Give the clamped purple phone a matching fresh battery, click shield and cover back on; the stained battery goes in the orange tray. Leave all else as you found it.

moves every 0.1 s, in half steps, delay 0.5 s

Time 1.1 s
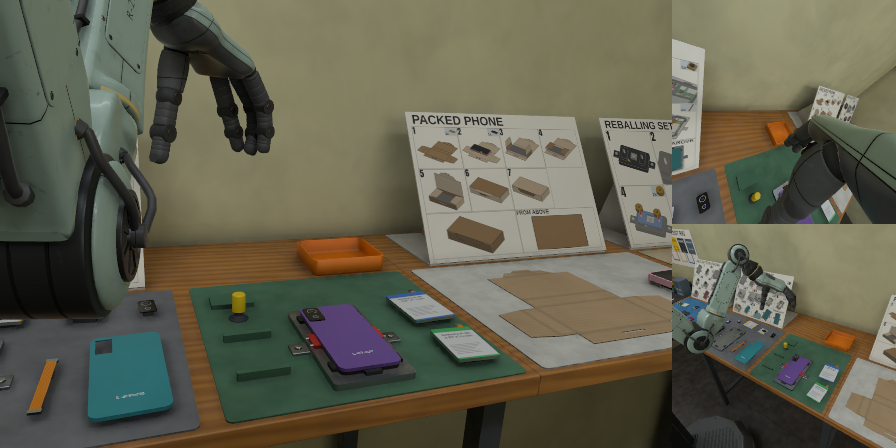C515 R460525417500600501554500584115t519487648i527625649m505626650r484626645e456528328

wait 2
Ri501500500m501500500r500488501
Ri502500500m502500500r500451492
Ri503500500m502500500r502430465
Rm502500500r503440438
Rr504472445
hold
Rr500500491
Ri500499500
R507514496504504500500t500504501i500494501m500496500
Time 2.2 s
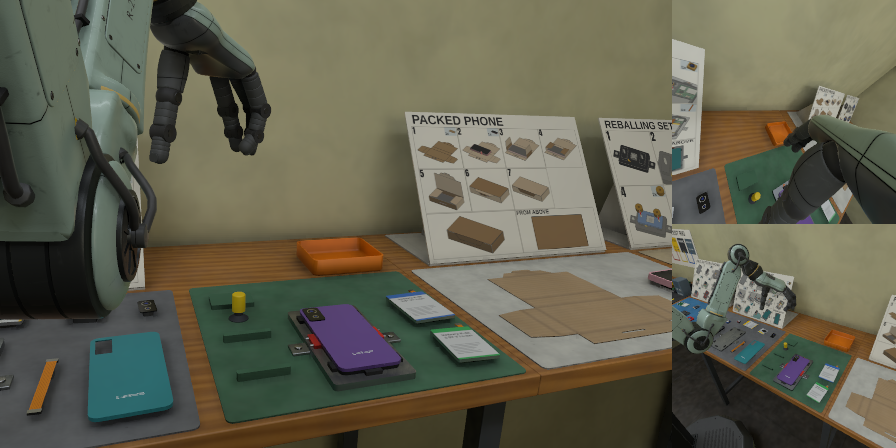C515 R460525417500600501554500584115t519487648i529625649m507626650r483576635e456528328

R516534488513508499500t500507501i500491501m500493500
R523552481520512497500t500510501i500489500m500490500
R529566475522516498500t500510500i500489500m500489500
R533574474521516499500t500510500i500490500m500489500
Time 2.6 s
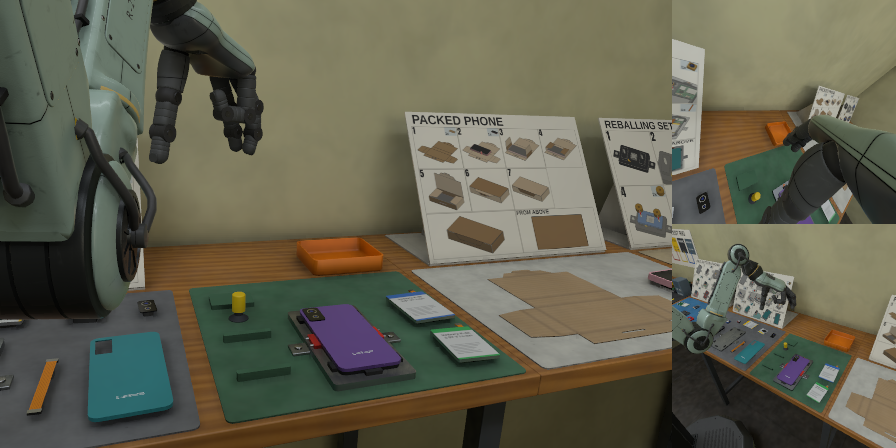C515 R460525417500600501554500584115t519487647i530625649m508626650r487548581e456528328

R536578475512518500500t500510500i500490500m500489500
R537578479499518498500t500511500i500490500m500489500
R533574484486516500500t500511500i500489500m500489500
R528560487481514500500t500511500i501489500m500489500
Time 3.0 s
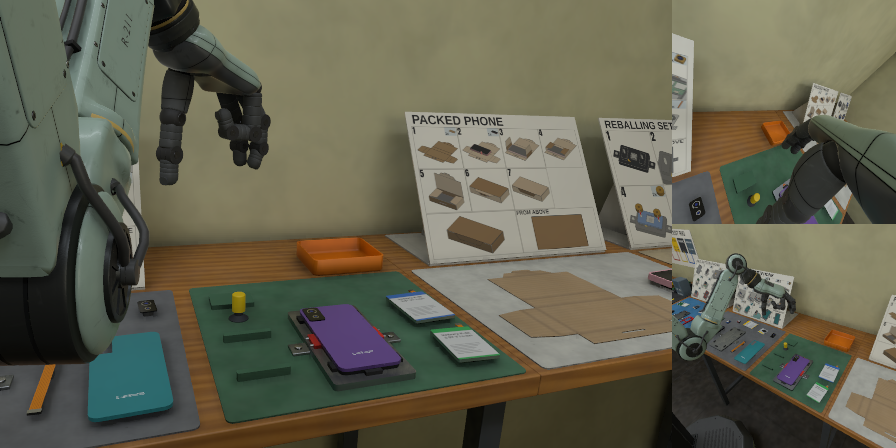C515 R463532415501600509559492581104t520494649i530615650m508619650r487548580e457531317

R521544489483512499500t500510500i500489500m500489500
R512526493488508500500t500510500i500489500m500489500
Rt500509500i500489500m500489500
R500500500t500509500i500495500m500490500
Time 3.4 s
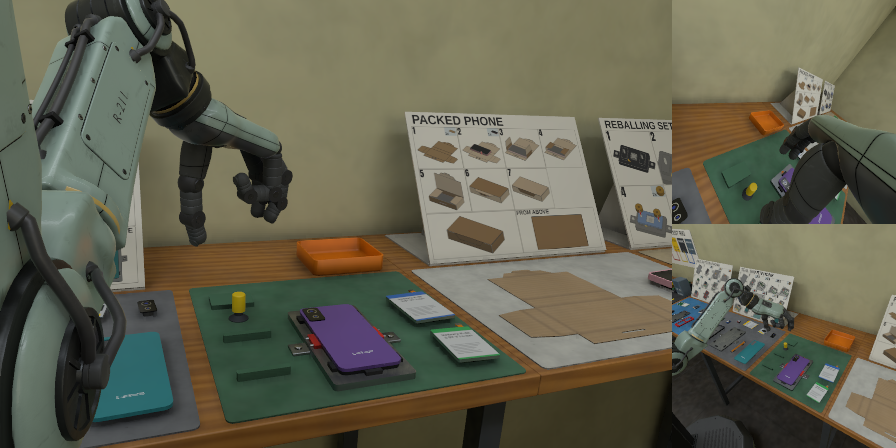C515 R471548411503599516569486571077t520507649i530602650m508605650r487548580e460535300

R500500500t500510500i500495500m500495500
Rt500504500i500497500m500495500
R500504500t500508498i500493498m500495498r500501498
R500516500t500501500i500499500m500499500r500501500e500516500
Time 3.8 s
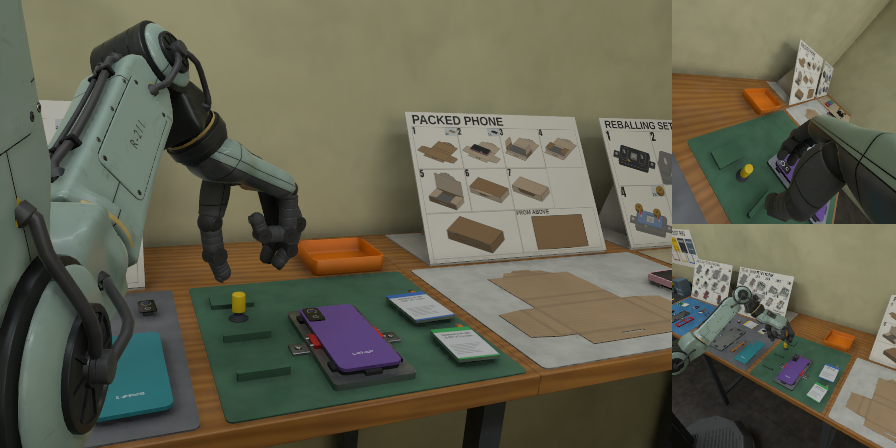C515 R476559408504600504575494566050t520520649i530588650m508590650r487548580e460535302

R500526500i500500501m501500500e500528500
R500524500t501511498i499495499m500495499r500500499e500528500
R500512500t500501500i500501500m500499500r500499500e500516500
Ri500502500m500501501
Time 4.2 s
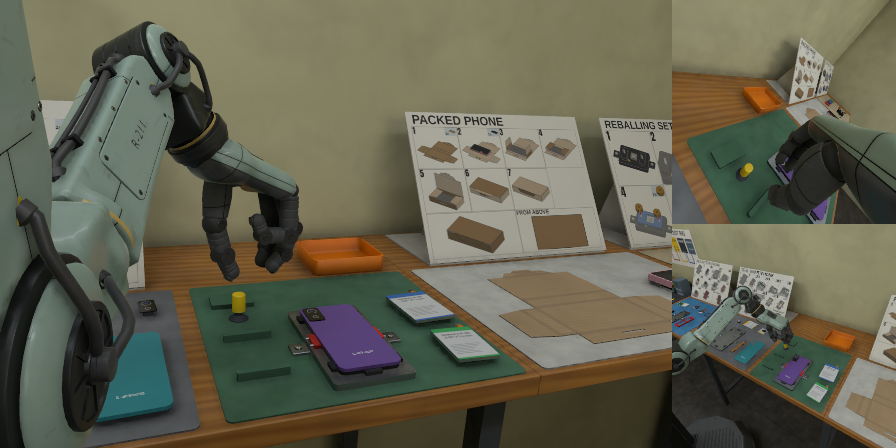C515 R476559408504600504575495566031t520530649i531580650m508581650r487548580e460535303

Rm500503501r500500501
hold
hold
R488510522
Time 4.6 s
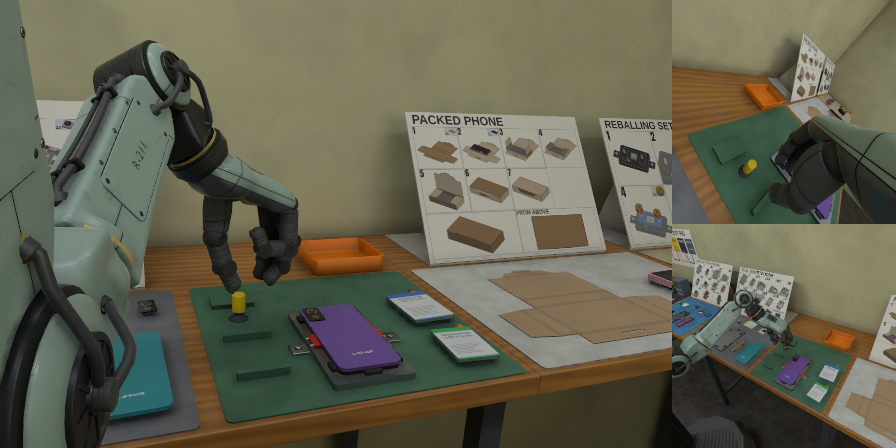C515 R476564408504600504575495566024t520534648i530577650m508578649r487549579e460539303

R476522541500502500500
R472530546
R475532539500502500500
R485538521
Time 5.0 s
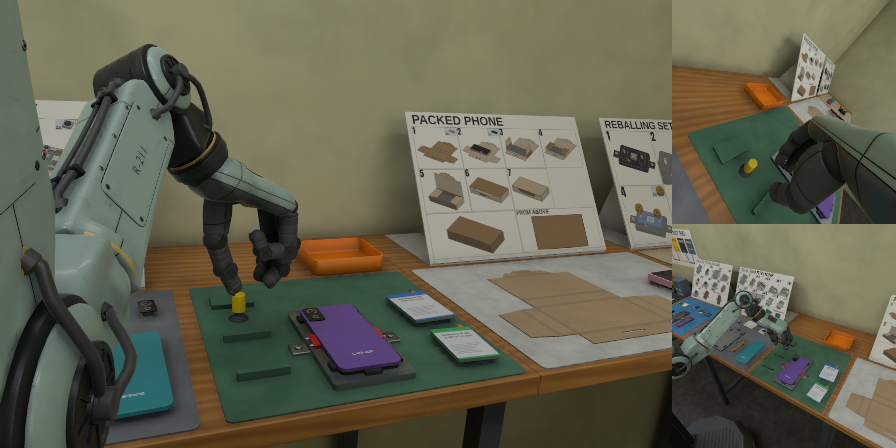C515 R476564408504600504575495566026t519533648i530579650m508579650r487548580e460540303

R496540505
R502532499
R502518499
hold
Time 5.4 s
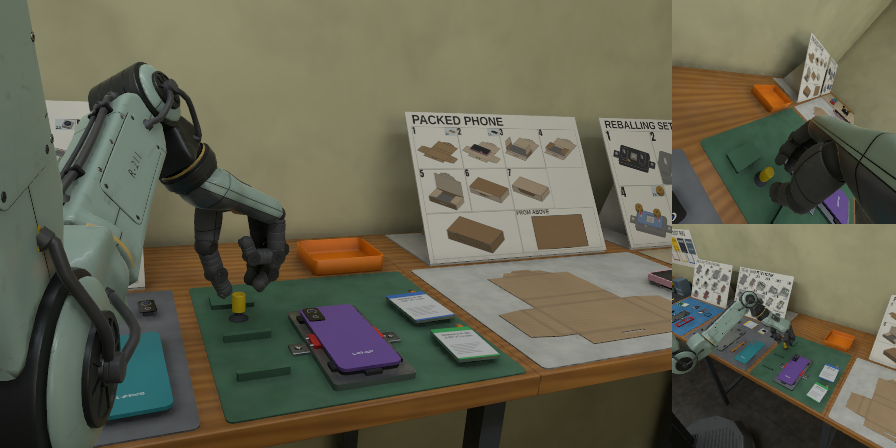C515 R471569416504600503576495565026t519533648i530579650m508579650r487549580e459539308

hold
hold
Rt500503500i500496500m500497500
Rt500507500i500493500m500493500
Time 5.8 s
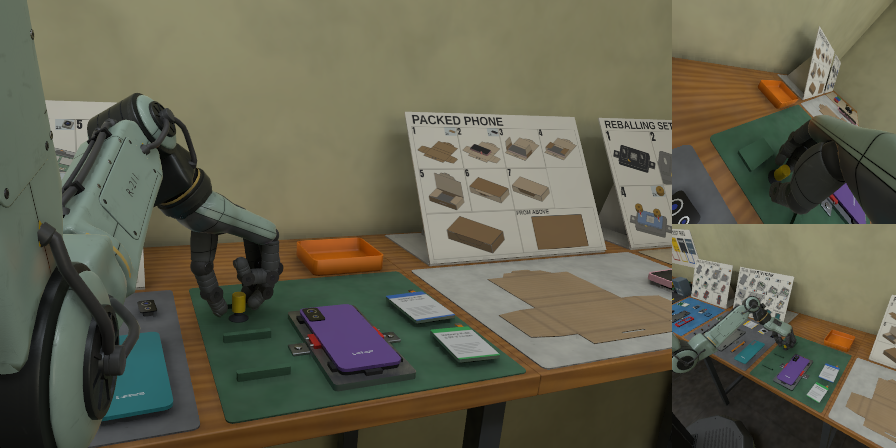C515 R470576417504600503576495565026t520533648i530579650m508579650r487549580e459539309

Rt500510500i500495500m500490500
Rt500504500i500494500m500495500
Rt500504500i500495500m500496500
Rt500506498i500496499m500497498
Rt502521492i498491496m499490495r500500497
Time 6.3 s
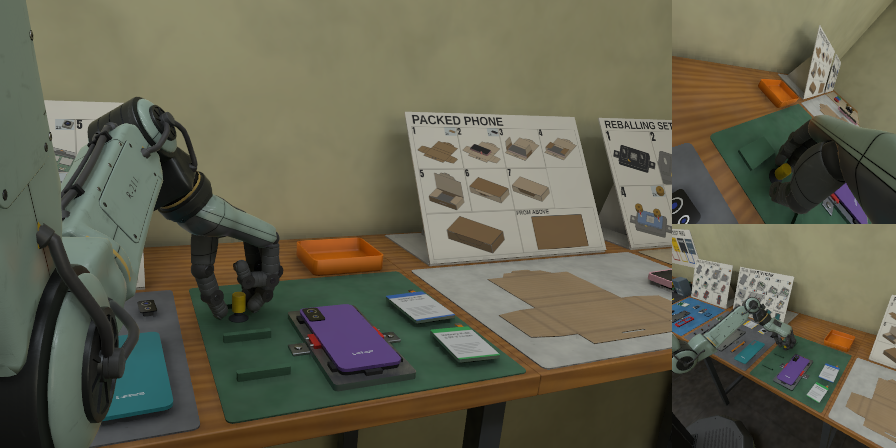C515 R470577417504600503576495565023t520535649i530577650m508577650r487549580e459539309

Rt503526490i498489495m499488494r500500496
Rt502522492i498490496m499490496
Rt502523491i498488495m500489495r500500497
Rr500500497
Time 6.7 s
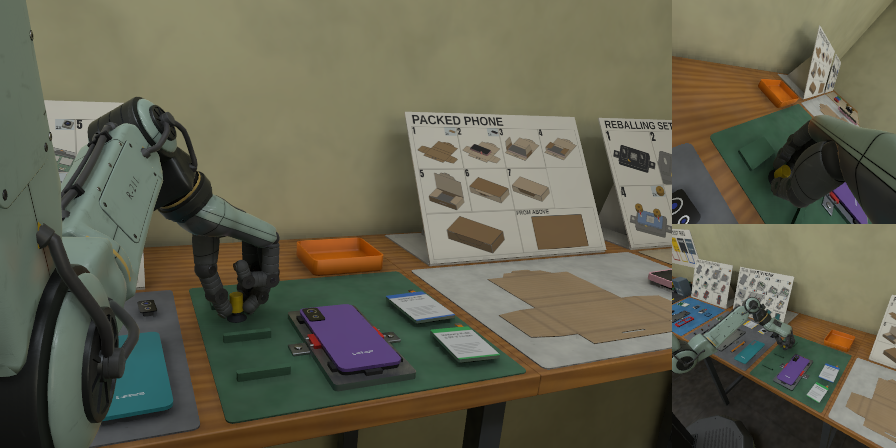C515 R470577417504600503576495565011t520540649i531571651m508570650r487549580e459539309

Rr500500497
Rt502522491r500500497
R503486498r500501497
R511460495
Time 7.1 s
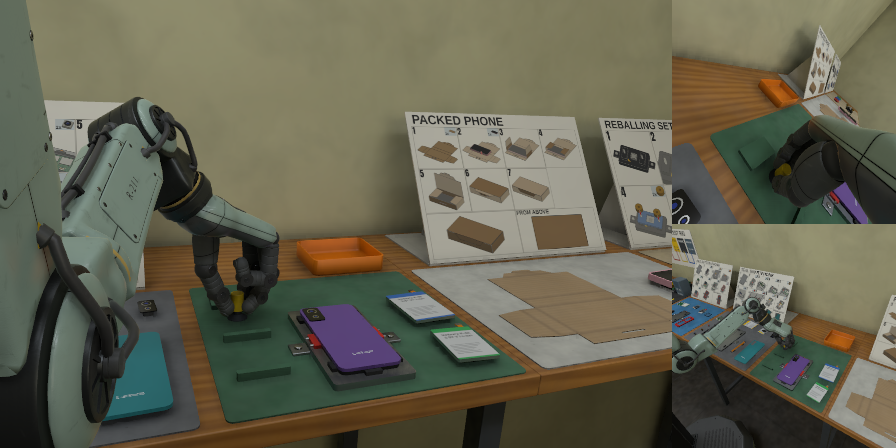C515 R470577417504600503576495565007t520544648i531571650m507569649r487549576e459539309

R531454485i498488496r500501497
R560470475t502524490i498487495m499488494
R581488464t503527488i497485494m499487493r500501498
R589496461t503530486i497484493m498485492
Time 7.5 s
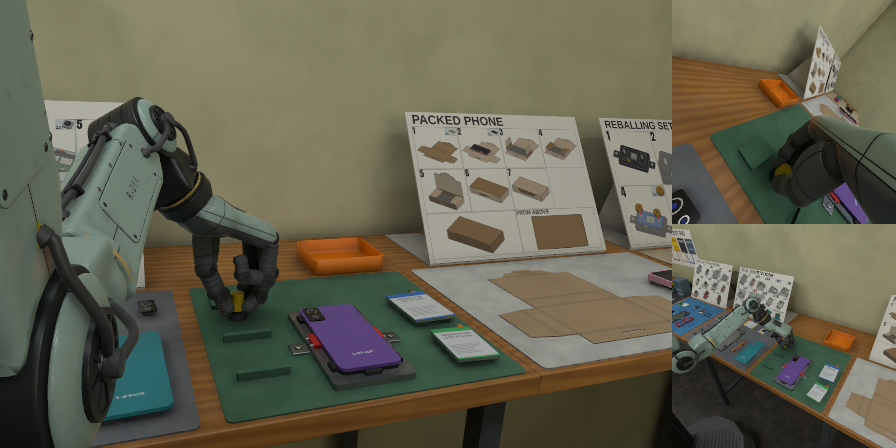C515 R470577417504600503576495565007t520544648i531571649m508569649r487549572e459539309

R589500461501502497500t503531486i496483493m498484492r499502499
R587500462
R576498467t504531486i496481493m500487494
R558500473
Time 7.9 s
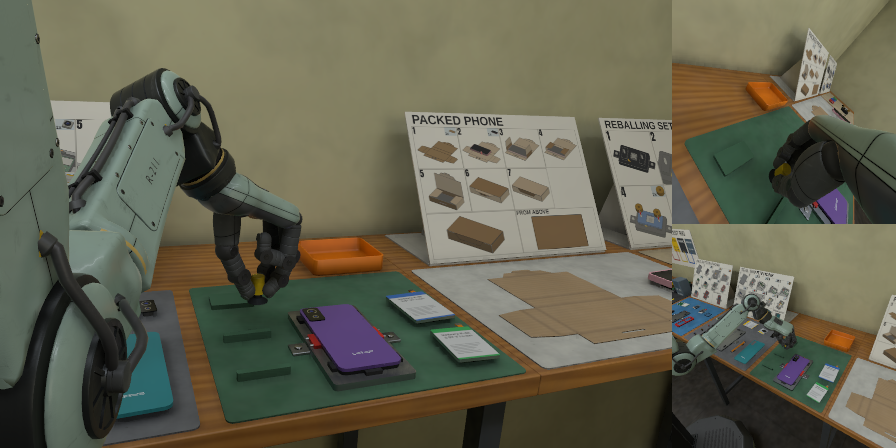C515 R479569413504600504576495565007t520544647i531571649m508569649r487550569e460539307

R535500485t503530486m501489494
R516500492t503527488i496481492m501489494
Rt502523490i496483493m501491495r500500499
R500500500t501516494i497487495m500495497
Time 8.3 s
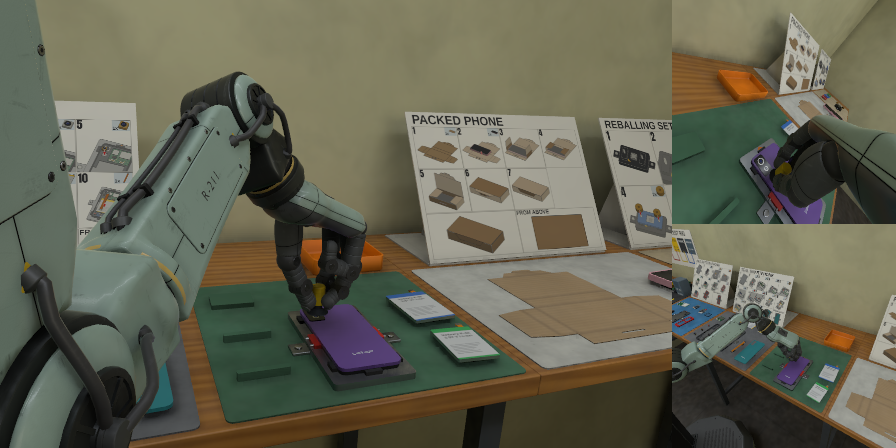C515 R499569405504600504576494564004t520545647i531572649m506566648r486552568e463540300

Rt500513495i497488496m500496498
hold
Ri497488496
R502506499503500501500t500516494i497487495m501495498
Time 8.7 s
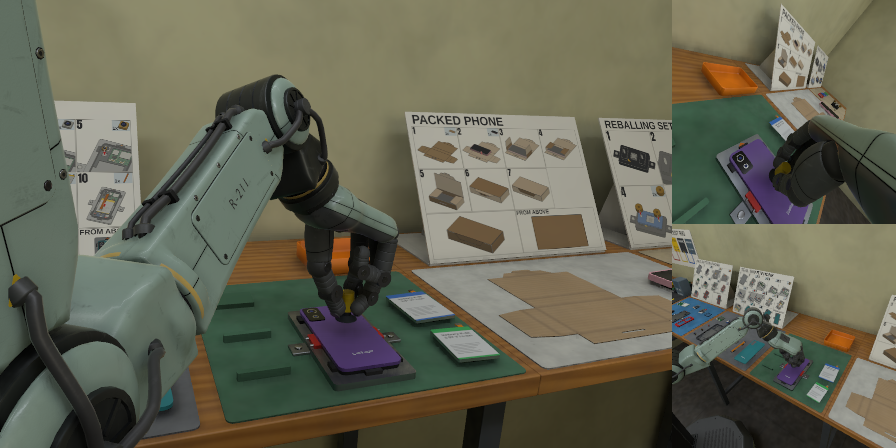C515 R506569402504600504576494564004t520546647i532572650m507566648r486552568e464541298

R504520495508500502500t501519493i497485494m500494497
R503526493510500501500t501520492m500493497
R502520496506500501500t501523491i497483494m500491496
R500512500t501522492i497484494m500492497
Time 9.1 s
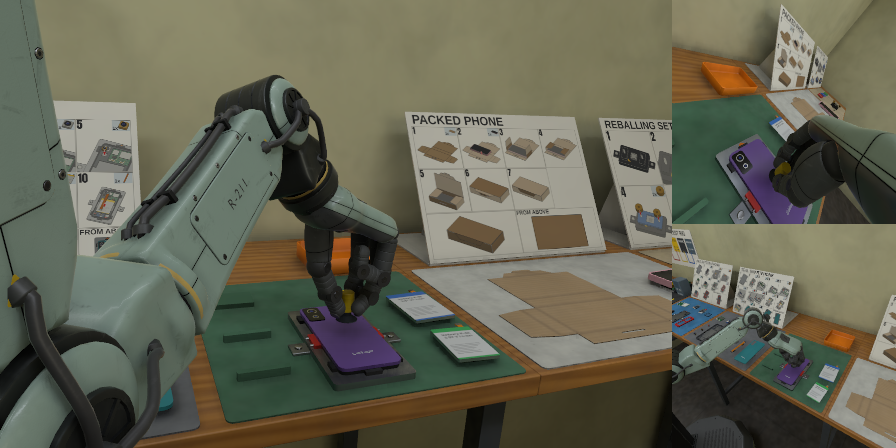C515 R506569402505600504576494564005t520545647i531572650m507567648r486552567e464541298

R498510501
Rt501523491i496483494
Rt501525490i496482493m500491496
R500504500t502526489i496481493m500490495
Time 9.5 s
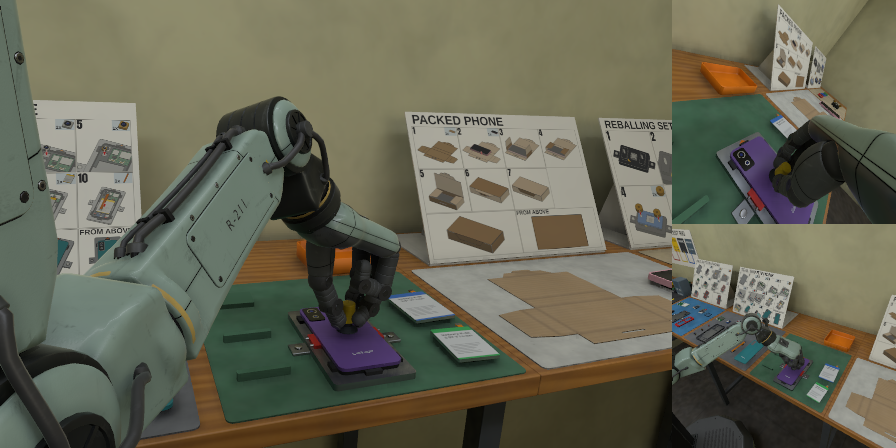C515 R506573402504600509576492564005t520545647i531572650m507566648r486552567e463541294

R500498500
R500490500t501525490m500491496
R500484500t501522491i496483493m500492496
R500474500t501521492m500493497
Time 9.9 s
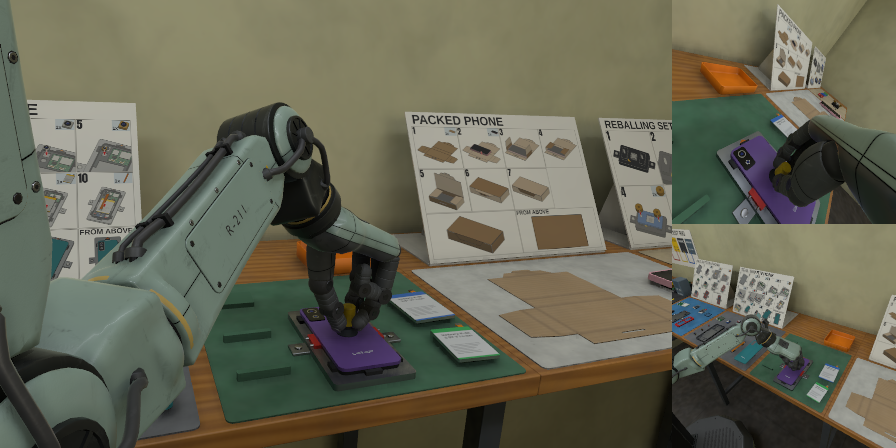C515 R506573402504599509576491564004t520545647i531571650m507566648r486552567e463541293

R499472498t500514495i497487495m501496498
R500478500t499512496i497488496m501497499
Rt499511496
R500498500m500498499
hold
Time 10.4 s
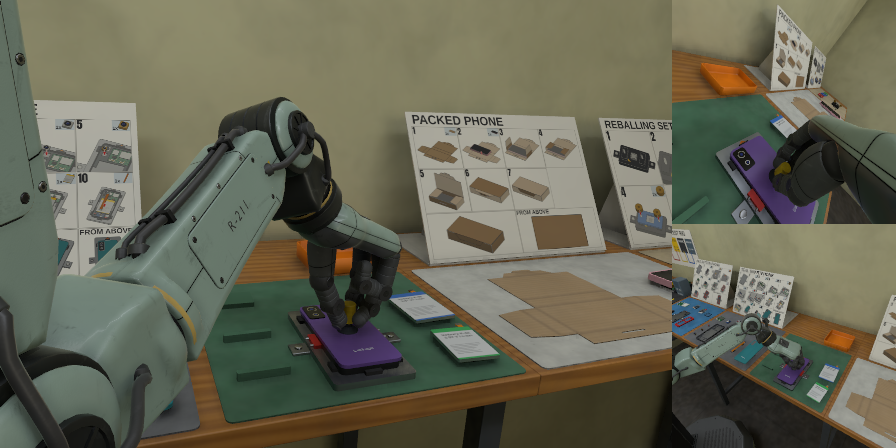C515 R506572402503600509576492564004t520545647i532571650m507566649r486552567e463541294

Rt500512496
Rt500513496m500497499
R486500497t500515495i497487495m500496499
R459502490
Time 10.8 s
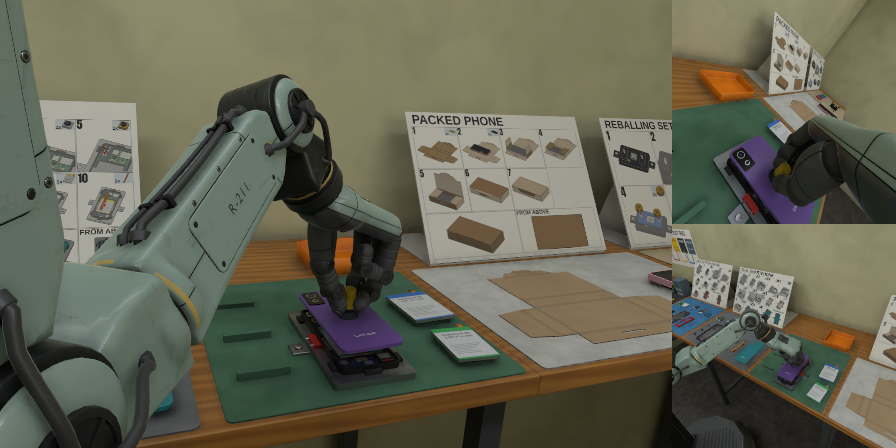C515 R506567402503600509576492564006t520544648i531572650m508567649r486552567e464541295

R433502480
R417502476499502503500i497486495m501496498
R411504475t500518493i497485494m501495497r500500501
R415510478499502503500t501520493i497484494m500494497
R432518481t501521492
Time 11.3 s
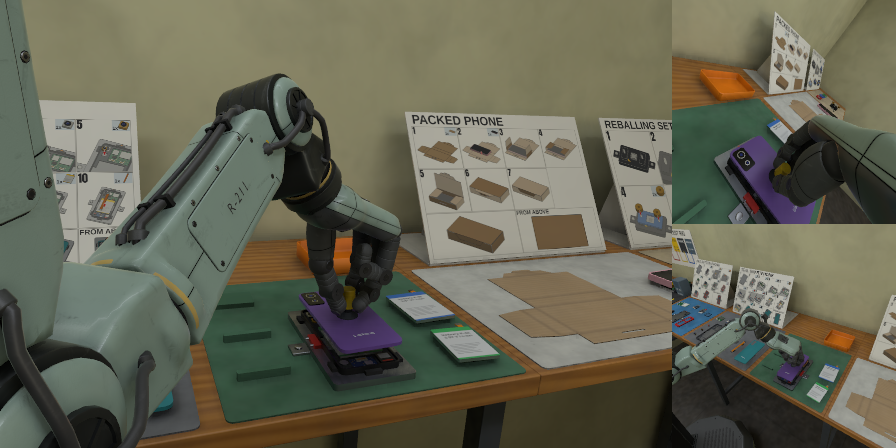C515 R505567402503600509576492564006t520544648i531572650m507567649r486552567e463541295

R458530489
R480534494t501520492
R493526497t501517494i497485494m501496498
R503516501494500509500t500514495i497487495m501497499r500500499
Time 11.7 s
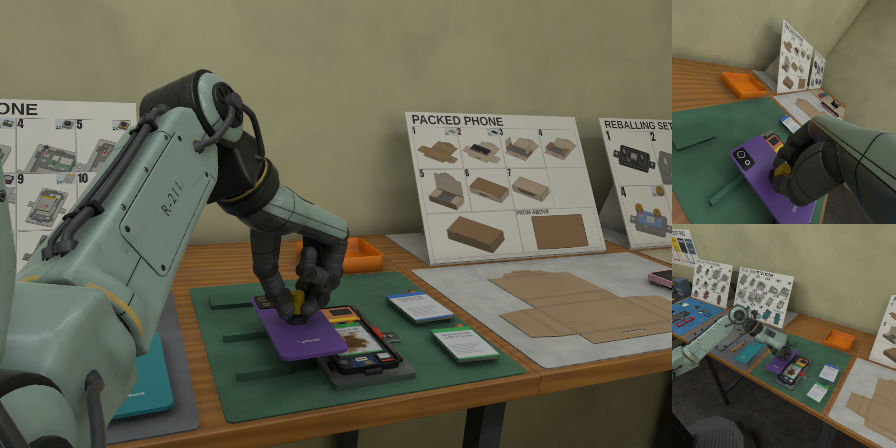C515 R488568396503600509577492563005t520544648i531571650m508566649r486552567e462541288

R508508505484500520500t500512496m501498499
R510510508479500527500t500515495i496486495m500497499
R511510510476500529500t501519493i496485494m500496499
R513508509474500530500t502525490i497484494m500495499r500500501
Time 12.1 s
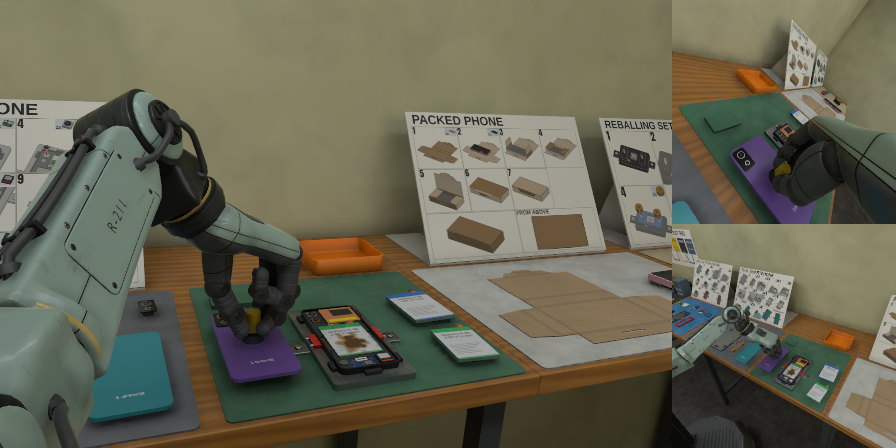C515 R478573393503600509577492563005t519545648i531571650m507566649r486552568e462541283

R514510510474500530500i497485494m500496499
R514510510476500529500t502527489m500498499
R513510509477500531500t502526490i497488495m501500500
R511510507480500524500t502525491i497490496m501501501
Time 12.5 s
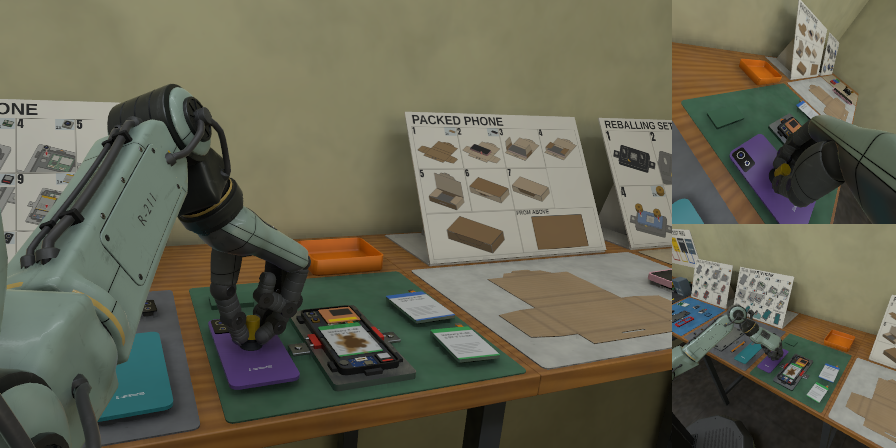C515 R478575394491600500578507563006t519543648i531570649m508565648r486552567e462541289

Rt503524491
Rm500501501
Rt503523492
hold
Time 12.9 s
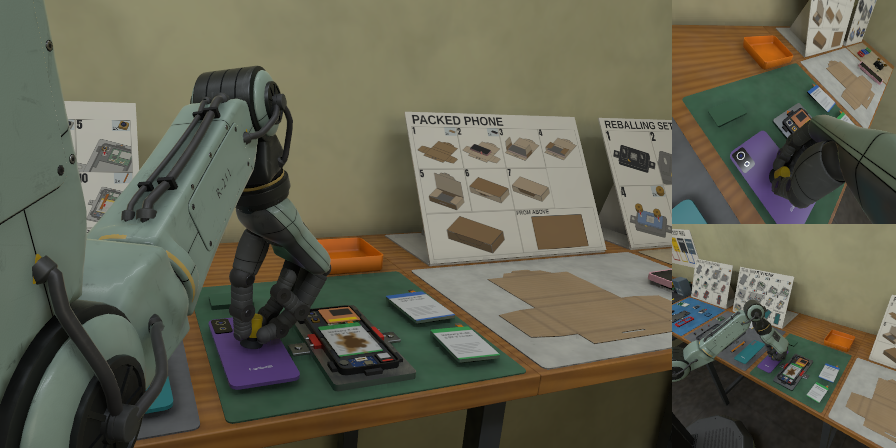C515 R480574395469594483573535559005t519541649i531567648m507563647r486552568e464540304

R503502501501498497500t503525491
R503486501508498490500
R514476510513498483500
R529472524517498478500t502518494
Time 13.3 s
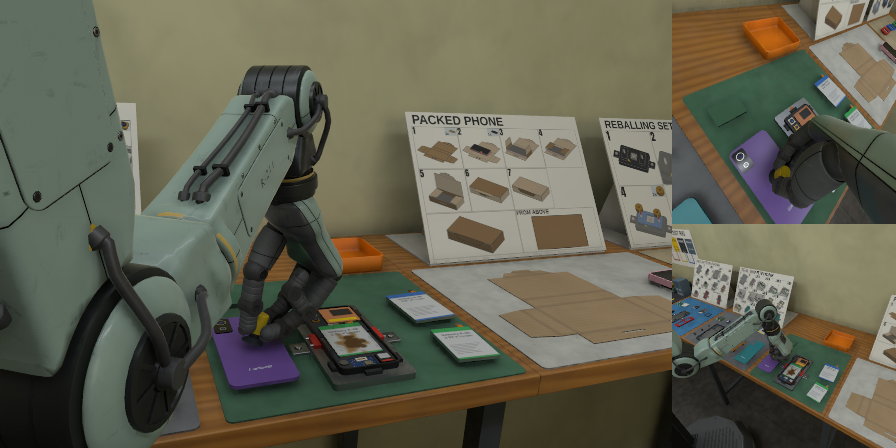C515 R481574396460588475569547555006t519541648i530568649m508564647r486552568e467538311

R544480536519500474500t501513495i498487495m501499500r500500499
R556492545519500474500t502516494i498486495m501498500
R561498549519498474500t502518493i497485494m500497499
R561500549520498476500t503522492i496484494m500495499
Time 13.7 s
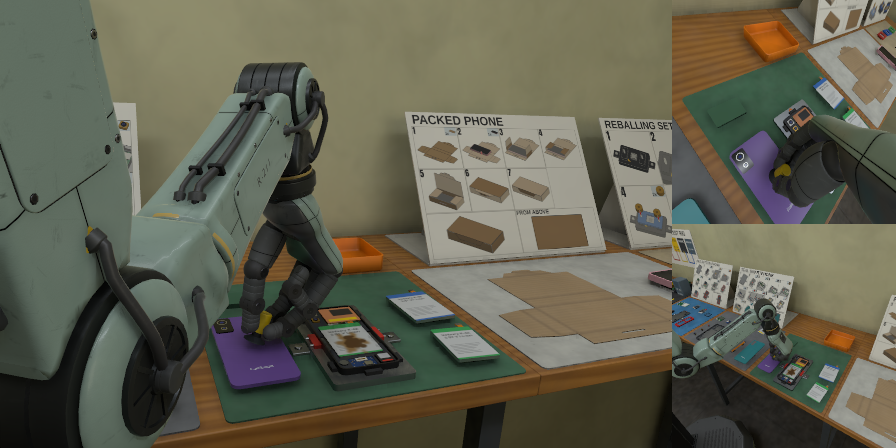C515 R481573396463590477570543557006t519544648i530571650m508566649r486552568e467539310

R553500543518498479500t503522491m500495498
R538500531513498483500t503523490i497483493
R524500520509500487500t503523491
R512500511506500494500
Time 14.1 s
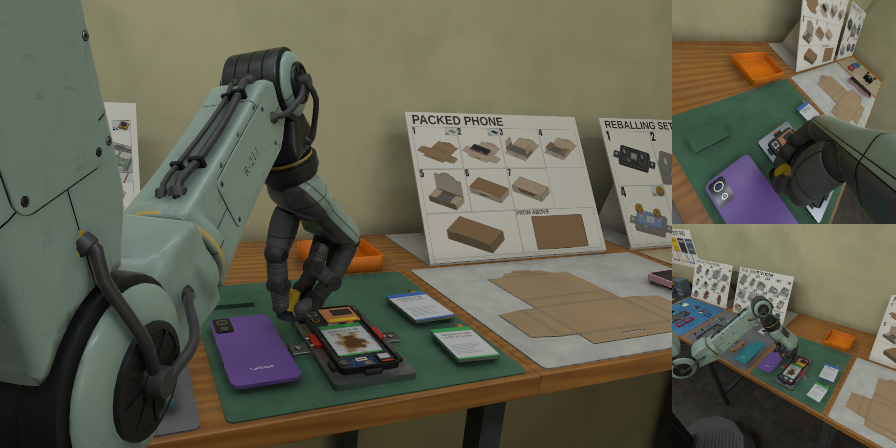C515 R491569404480597490575522562006t519544648i531571650m508567649r486552567e466539310

Rt502520493i497484494m500497499
R500500500502500499500t502516495i497486495m500499500
R500500500t502515495
Ri497487495
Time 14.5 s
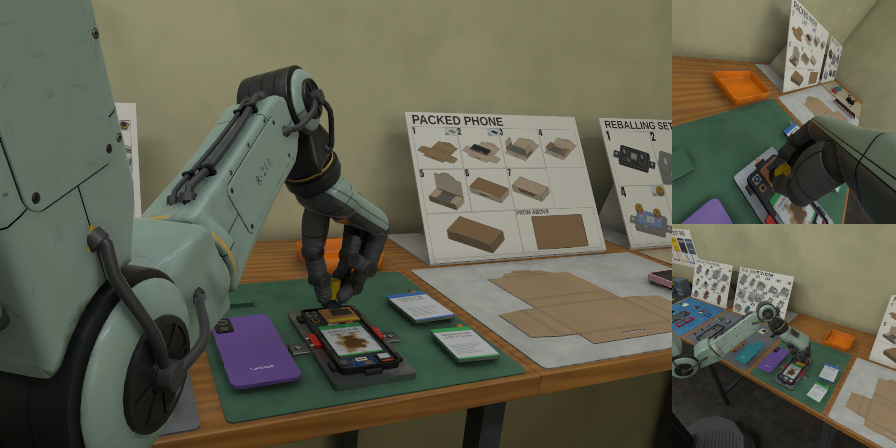C515 R502569414495600501576503565005t519544648i531571650m508566649r486552567e467538311

Rt502514495
R500506500499500498500t502513496i497488496
R499518498500502496500
R499522498
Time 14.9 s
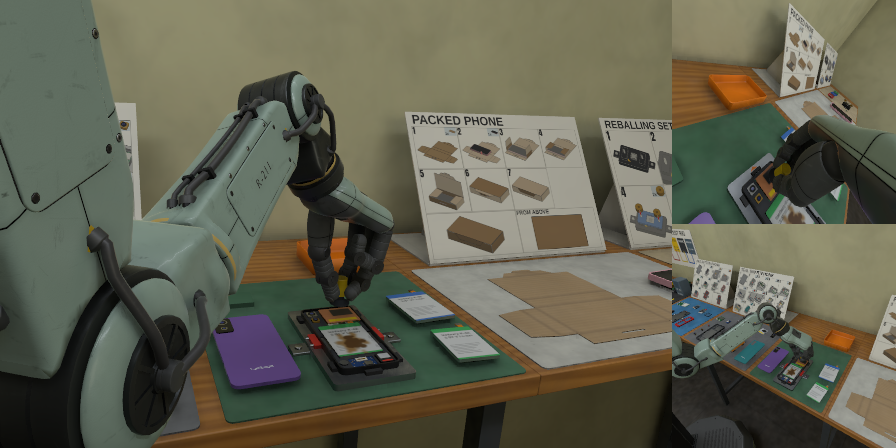C515 R504569416497600504576500565006t519544648i532571650m508567649r486552567e467538311

R499518498499500498500
R499514498
R500510500
R500508500
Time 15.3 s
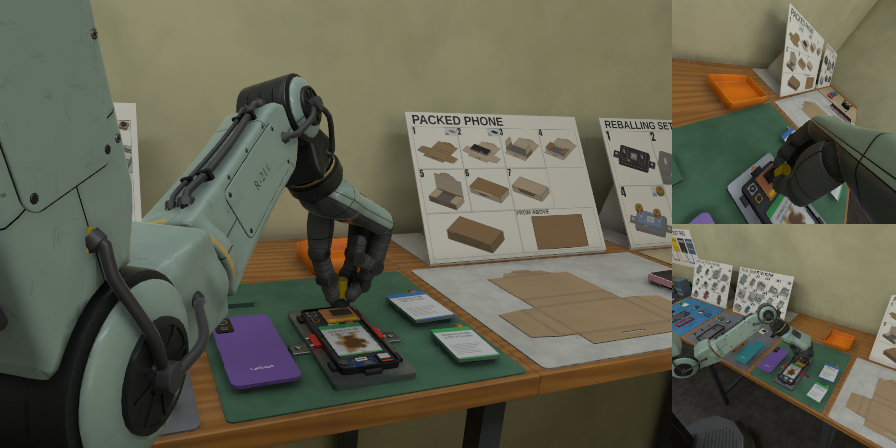C515 R504570416499600503576499565006t519544648i531571650m508567649r486552567e467538310

Rt503516494i497487495
R502502499t503518493i497486495m500497499
R502496499t503519493
R500490500t503520492i497484494m500496498
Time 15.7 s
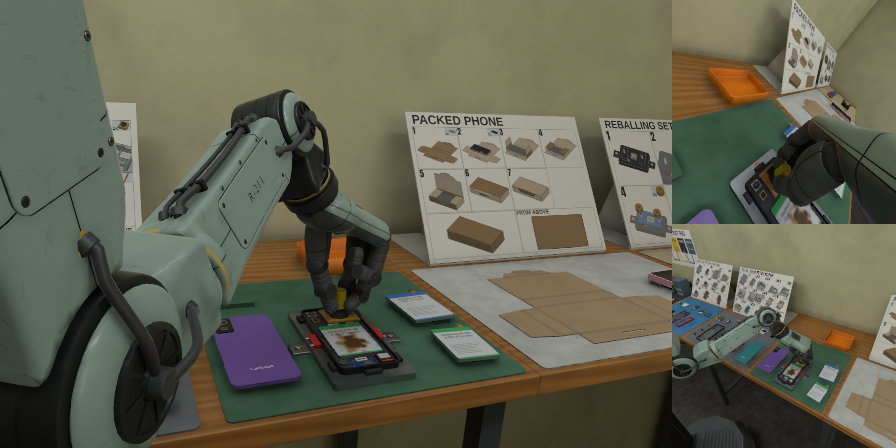C515 R504573415500600503576498565006t519544648i531571650m508567649r486552567e466539309

R500484500t503514495i497487495m501499500
R500478500
R500472500
R501476502
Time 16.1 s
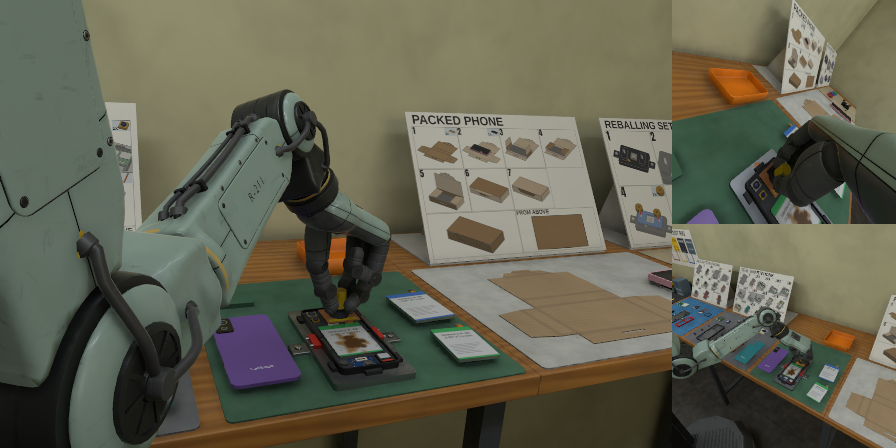C515 R504573415500600503576498565006t519544648i531571650m507567649r486552567e466539309

hold
R500498500
hold
hold
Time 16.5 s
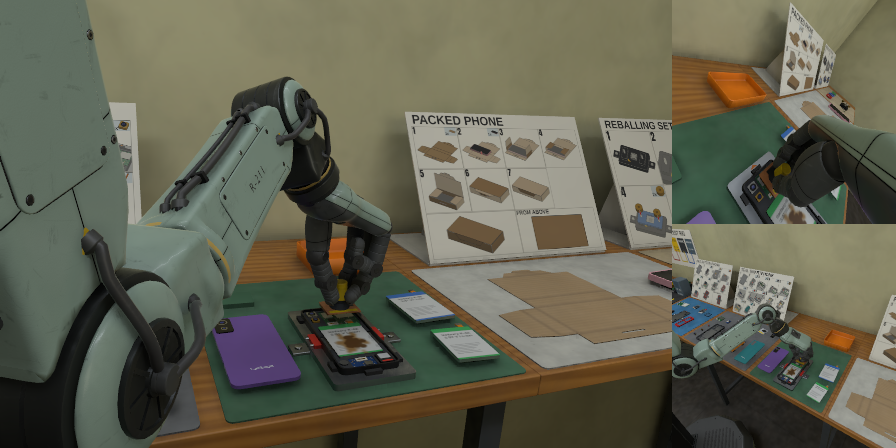C515 R504569415500600503576498565006t519544648i531571650m508567649r486552567e467538310

R473500510
R443502522500502500500
R422504530
R412504534t503517494i497485494m500498499
R411504535t503520493i497484494m500496499
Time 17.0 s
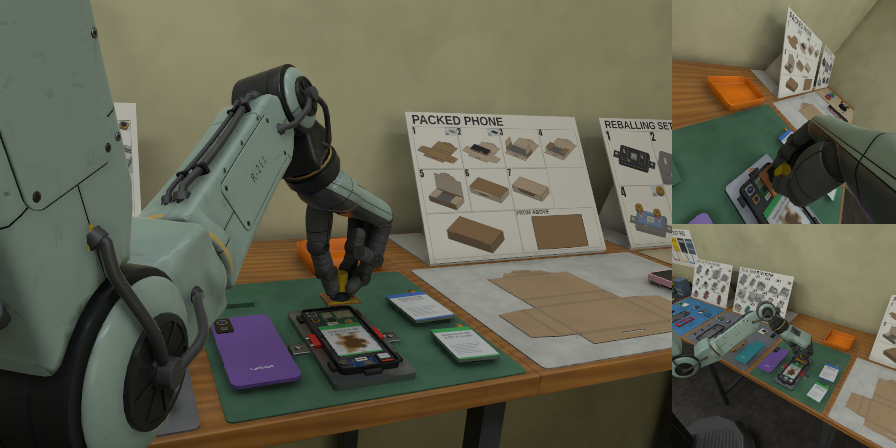C515 R504567415500600503576498565006t519544648i531571650m508567649r486552567e467538311

R411504535501502502500t503522491i497483493m500495498
R414506532
R420508531m500496498
R443522522t504521492
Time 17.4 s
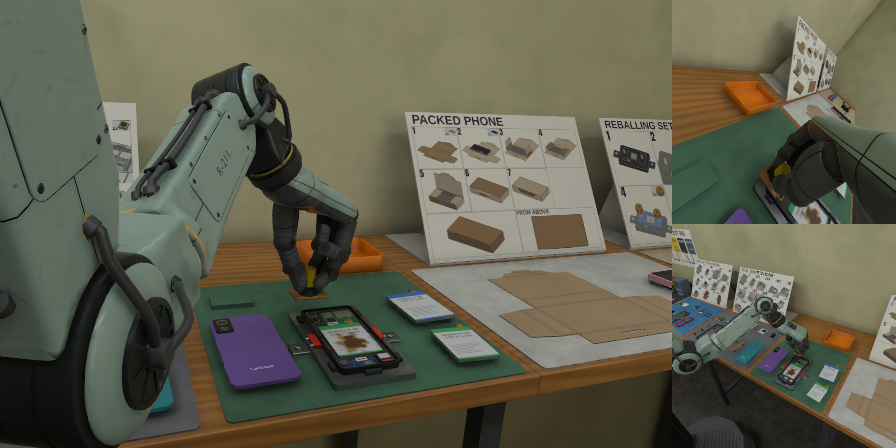C515 R491568420500600503577498564006t519544648i531571650m508567649r486552567e464538313

R470532512
R490530504
R498520501499500503500
R504512502491500513500t503515495i496487495m500499500
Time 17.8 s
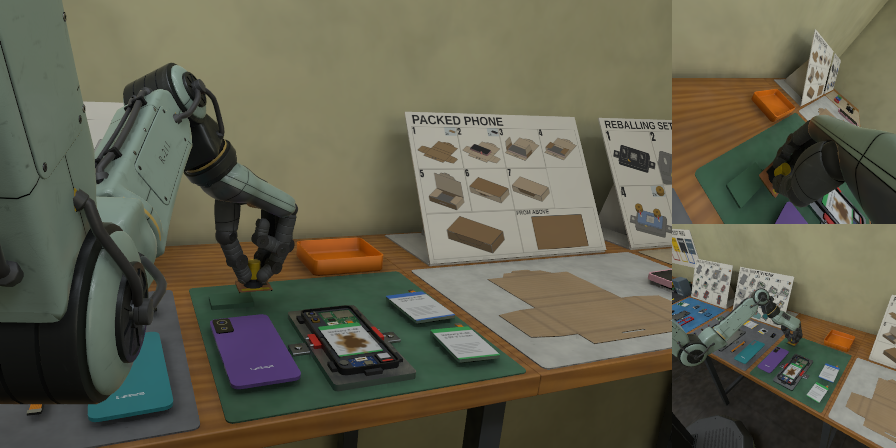C515 R472569427500600503578498563005t519544647i532571650m508566649r486552567e459536319

R509512506482500523500
R513512509476500529500t504518493i496485494m500497499
R514512508476500529500t505523491i497485494m500497499
R514512508476500529500t505527489i497484494m500497499
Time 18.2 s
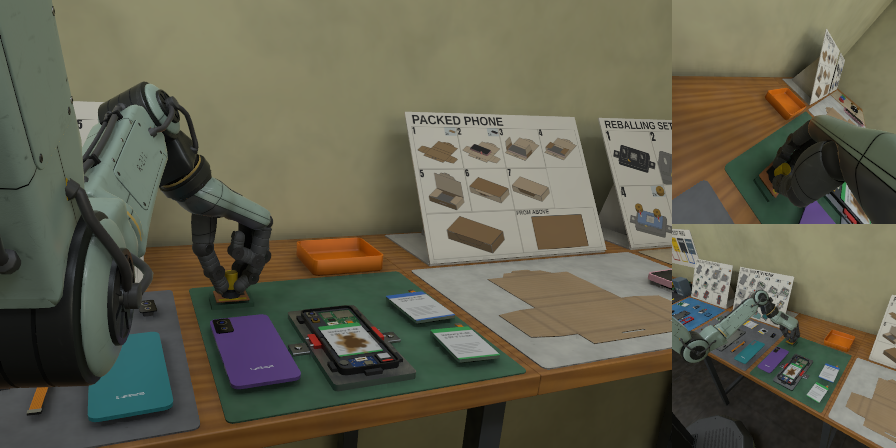C515 R465575429500600503578498563005t519544648i532571650m508567649r486552567e457535322

R514512508474500530500t506531487i497484494m500497499
R514512508474500530500t506533486
R513514506478500528500t506532487
R509514504486500518500t506530488i497485494m501498500
